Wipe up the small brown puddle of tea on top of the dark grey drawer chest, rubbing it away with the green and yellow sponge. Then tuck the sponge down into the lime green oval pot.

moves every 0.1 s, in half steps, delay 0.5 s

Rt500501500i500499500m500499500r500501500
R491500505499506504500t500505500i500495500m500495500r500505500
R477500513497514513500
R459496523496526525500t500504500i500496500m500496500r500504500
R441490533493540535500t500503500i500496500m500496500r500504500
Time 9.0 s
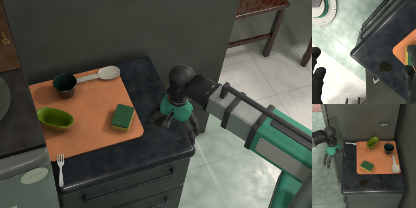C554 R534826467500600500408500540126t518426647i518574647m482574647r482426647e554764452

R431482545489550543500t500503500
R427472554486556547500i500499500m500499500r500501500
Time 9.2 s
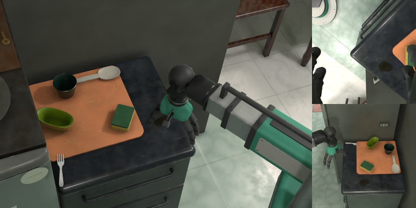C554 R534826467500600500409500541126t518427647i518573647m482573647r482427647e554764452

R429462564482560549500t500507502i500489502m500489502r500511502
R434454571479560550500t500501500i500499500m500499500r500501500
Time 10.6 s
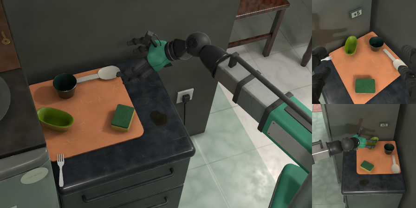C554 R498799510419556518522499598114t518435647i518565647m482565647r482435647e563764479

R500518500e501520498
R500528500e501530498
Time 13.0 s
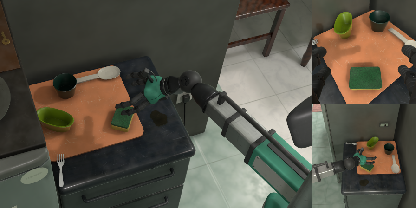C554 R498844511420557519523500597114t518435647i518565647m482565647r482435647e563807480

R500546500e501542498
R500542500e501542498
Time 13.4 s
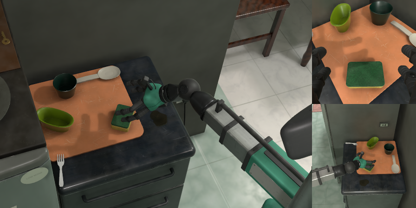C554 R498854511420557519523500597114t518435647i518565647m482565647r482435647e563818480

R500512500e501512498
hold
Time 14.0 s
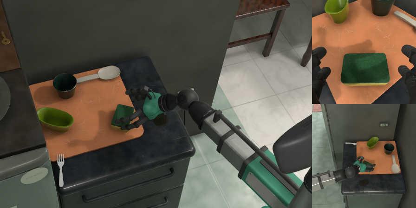C554 R498865511419555519523500597114t518435647i518565647m482565647r482435647e564831480

R497516500499500492500
R497520500496500489500
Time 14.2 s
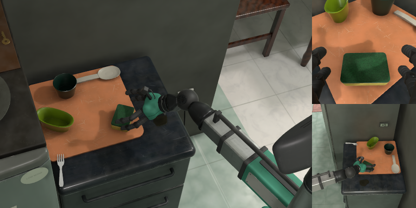C554 R498865511419555519523500597114t518435647i518565647m482565647r482435647e564831480

R497522500497502488500t500505500i500496500m500496500r500504500
R497526500497502485500t500506500i500495500m500495500r500505500
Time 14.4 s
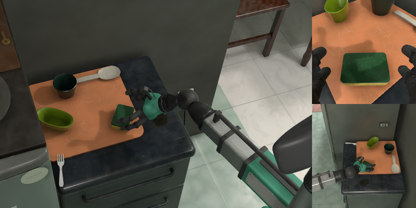C554 R498865511419555519523500597114t518435647i518565647m482565647r482435647e564831480

R496528502495500483500i500495500m500495500r500505500
R496524502497500485500i500495500m500495500r500505500
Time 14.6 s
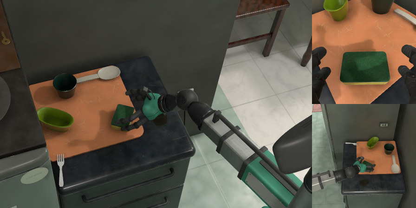C554 R498866511420557519523500597114t518435647i518565647m482565647r482435647e563831480

R497518500497500488500t500501500
R500510500t500501500
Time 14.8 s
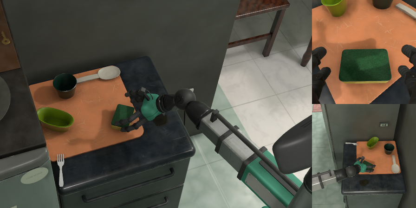C554 R498869511423561518523500597114t518435647i518565647m482565647r482435647e562831480

R500504500t500498500i500498500m500498500r500502500
Rt500504501i500490501m500490501r500510501
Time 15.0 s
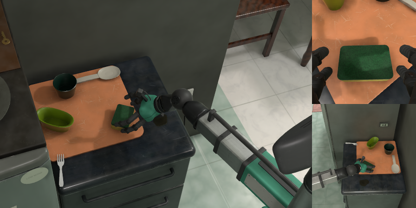C554 R497872511427566518524500597106t518440647i518561647m482561647r482439647e559831481

Rt500502500i500497500m500497500r500503500
Rt500511500i500495500m500495500r500505500
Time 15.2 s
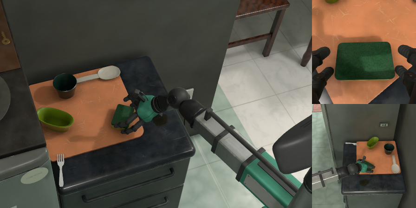C554 R497874511430570517524500597102t518441647i518559647m482559647r482441647e557831482

Rt500510500i500496500m500496500r500504500
Rt500508500i500496500
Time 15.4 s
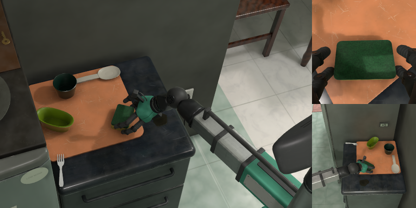C554 R497875511432571517524500597100t518442647i518558647m482558647r482442647e556831482

Rt500499500i500496500m500495500r500505500
Rt500499500
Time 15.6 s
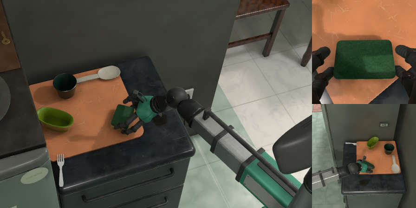C554 R497875511432571517524500597095t518442647i518553647m482554647r482446647e555831482

Rt500500499m500495500r500505500
Rt500499500i500498500m500498500r500502500
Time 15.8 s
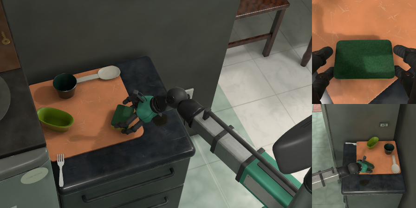C554 R497875511432571517524500597089t518448647i518552647m482553647r482447647e555831482

Rt500509500i500484499m500483500r500517500
Rt500501500i500499500m500496500r500503500
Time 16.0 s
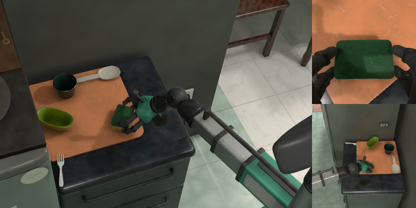C554 R497875511432571517524500597081t518453647i518549647m482552647r482448647e555831482

Rt500507500i500490500m500488500r500512500
Rt500497500i500508500m500501500r500499500
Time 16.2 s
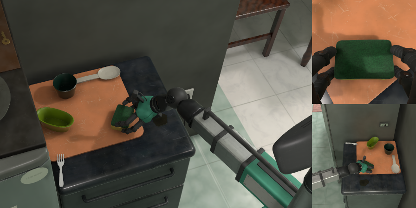C554 R497875511432571517524500597081t518451647i518548647m482551647r482449647e555831482

R500498500
R503488500503500510500
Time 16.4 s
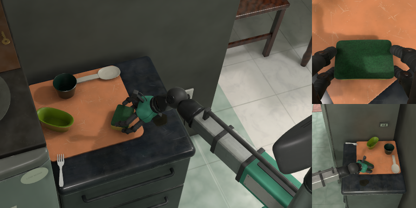C554 R497875511432571517524500597080t518451647i518547647m482551647r482450647e555831482

R504474501505500517500
R506466499504500521500
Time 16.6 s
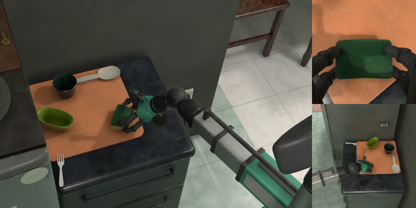C554 R497875511432571517524500597069t518455647i518540647m482547647r482453647e555831482

R504464498506500522500m500497500r500503500
R501478498504500514500r500504500
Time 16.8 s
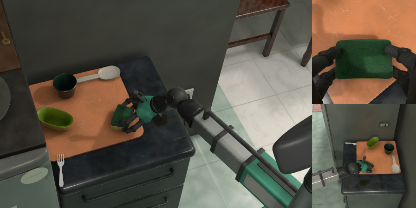C554 R497875511432571517524500597070t518455647i518541647m482547647r482453647e555831482

R500492500m500496500
Rr500505499
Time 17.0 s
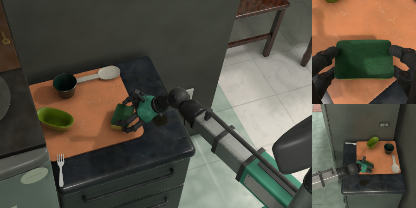C554 R497873511428568517524500597077t518453647i518546647m482549647r482451647e557831482

Rm500495499
hold
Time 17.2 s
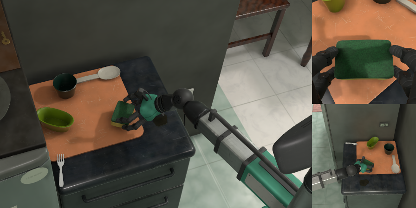C554 R498869511423562518524500597078t518453647i518547646m482549647r482450647e560831481

Rm500495500r500504500
Rm500495500r500505500
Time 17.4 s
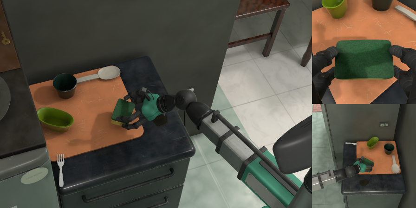C554 R498867511421558519524500597078t518453647i518547646m482549647r482451647e562831480

R504500498500502500500
R522500494500512500500m500495500r500505501
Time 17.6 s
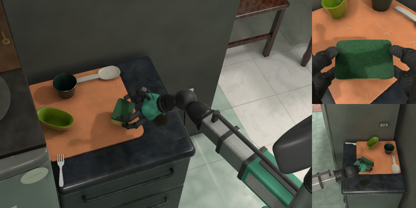C554 R498867511421558519524500597078t518453647i518547646m482549647r482452646e562831480

R544500489500524500500
R564502484500532500500r500505501
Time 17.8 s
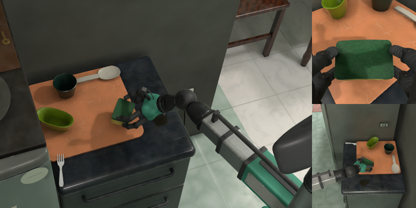C554 R498867511421558519524500597078t518453647i518547646m482548646r482452646e562831480

R573502481498538499500m500495500
R578502482498542499500m500494501
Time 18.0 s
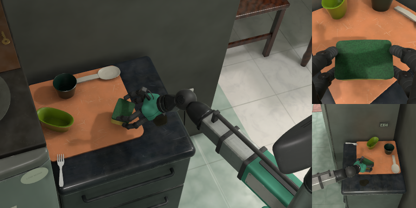C554 R498867511421558519524500597078t518453647i518547646m482548646r482452646e562831480

R578504482501544498500
R572504486500540497500r500505500
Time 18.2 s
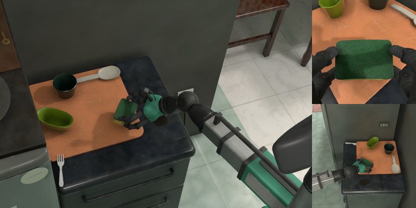C554 R501867510422558524530500595078t518453647i518547646m482548646r482452646e564831478

R564504489498536499500
R551504497498528499500
